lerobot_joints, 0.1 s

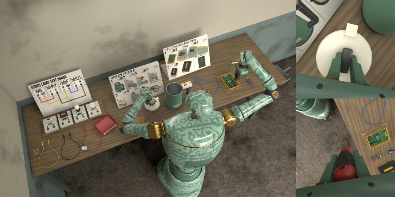R joints 168 69 -123 106 -125 156 -117, 350 -389 419, 0 0 -100, 100 -2 0, 32. L joints 39 42 -33 119 100 -119 -144, 449 203 76, 17 -25 -95, -80 -60 2, 19. Torso joints 307. Base. Camera -588 352 1862, 52 -6 -85, -17 -99 -3
{"right_j1.pos": 168.0, "right_j2.pos": 68.9, "right_j3.pos": -122.5, "right_j4.pos": 106.1, "right_j5.pos": -124.6, "right_j6.pos": 155.5, "right_j7.pos": -117.5, "right_grip.pos": 29, "left_j1.pos": 38.9, "left_j2.pos": 42.3, "left_j3.pos": -32.8, "left_j4.pos": 119.4, "left_j5.pos": 99.7, "left_j6.pos": -119.2, "left_j7.pos": -143.7, "left_grip.pos": 17, "t1.pos": 307.3, "forward.pos": 0.0, "left.pos": 0.0, "turn_left.pos": 0.0}

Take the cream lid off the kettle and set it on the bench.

{"right_j1.pos": 168.1, "right_j2.pos": 68.7, "right_j3.pos": -122.6, "right_j4.pos": 106.1, "right_j5.pos": -124.7, "right_j6.pos": 155.6, "right_j7.pos": -117.6, "right_grip.pos": 0, "left_j1.pos": 33.6, "left_j2.pos": 40.0, "left_j3.pos": -31.5, "left_j4.pos": 117.3, "left_j5.pos": 92.3, "left_j6.pos": -115.6, "left_j7.pos": -148.3, "left_grip.pos": 0, "t1.pos": 307.3, "forward.pos": -0.1, "left.pos": -0.1, "turn_left.pos": 0.0}
